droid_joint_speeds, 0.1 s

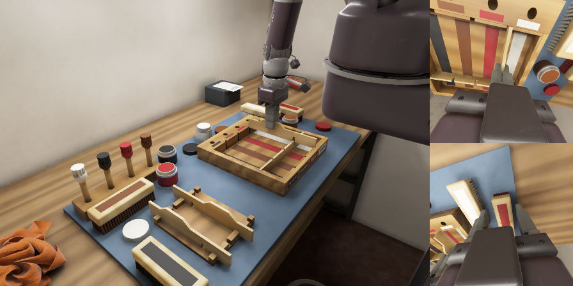R joints 20 62 20 73 0 24 -16, 484 -342 895, 1 0 -100, -7 -100 0, 62. L joints -46 64 19 74 0 24 46, 368 -132 886, -1 0 -100, 1 -100 0, 5. Torso joints 865. Base. Camera -7 579 1276, 56 -66 -50, -77 -64 -2

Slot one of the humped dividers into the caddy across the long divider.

[0.00, -0.01, 0.00, 0.01, 0.00, -0.01, 0.00, 0.34, -0.02, -0.03, 0.04, 0.05, -0.01, -0.06, 0.03, 1.00, 0.000, 0.000, 0.000, 0.00]
